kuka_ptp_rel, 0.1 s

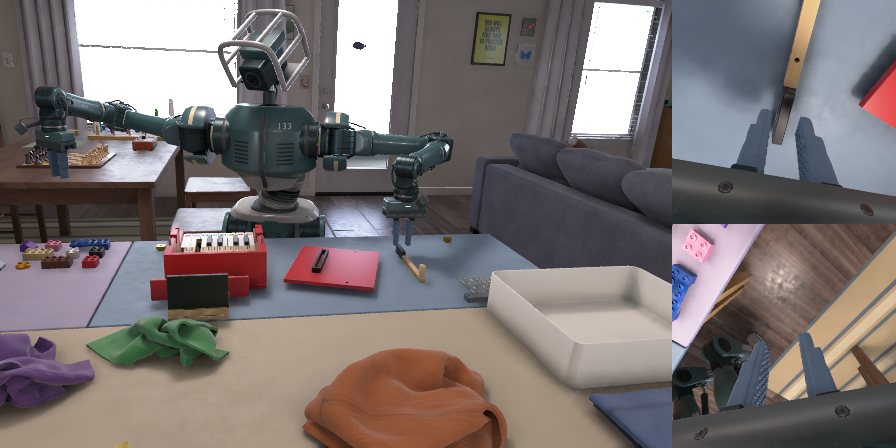R joints 80 116 -65 107 -81 104 19, 217 -569 176, -1 0 -100, -43 -90 0, 28. L joints 98 104 -103 131 -95 87 40, 272 413 45, 1 0 -100, 21 -98 0, 24. Torso joints 264. Base. Camera 1622 259 507, -95 -2 -30, -4 100 4

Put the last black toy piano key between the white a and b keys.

L: PTP_REL {A1 -0.77, A2 -0.29, A3 -0.83, A4 -0.28, A5 -0.86, A6 -1.35, A7 0.12}
